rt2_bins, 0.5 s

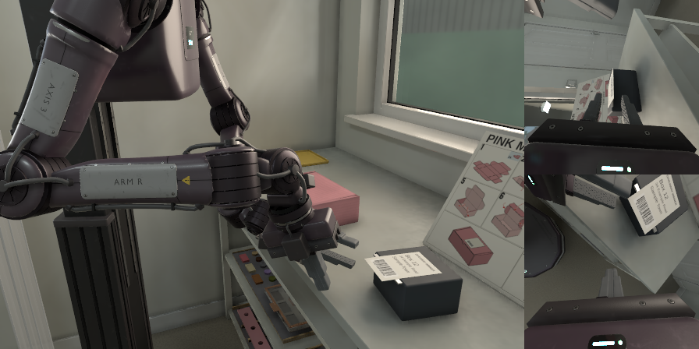R 359 -261 99, 37 0 -93, 87 -34 34, 0. L 430 -146 83, 81 -58 -10, -8 6 -99, 35. Base. Camera 267 -810 477, 0 95 -32, 100 -1 -3

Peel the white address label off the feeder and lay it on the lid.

0 128 128 128 128 128 128 255 129 128 127 128 128 128 172 128 128 128
